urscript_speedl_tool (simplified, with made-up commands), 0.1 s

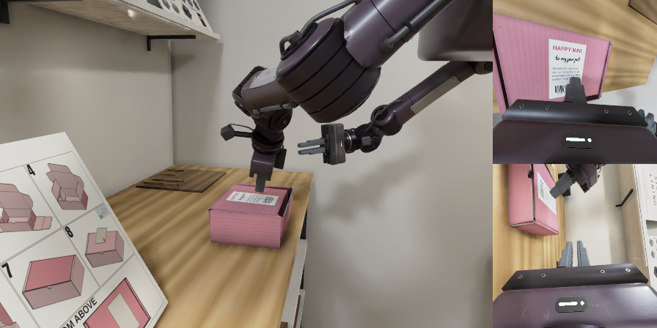R 159 170 1034, -93 10 -34, -12 -99 2, 8. L 37 235 873, -7 87 49, 19 -47 86, 0. Base. Camera 1137, 0 20 98, 100 -2 0

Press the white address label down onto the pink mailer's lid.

right: speedl(in_tool([0.000, 0.000, 0.000, 0.00, 0.00, 0.00]), a=5)
right: rq_move(234)
left: speedl(in_tool([-0.025, -0.020, 0.044, 0.00, 0.00, 0.00]), a=5)
left: rq_move(255)
set_base([0.000, 0.000, 0.00])
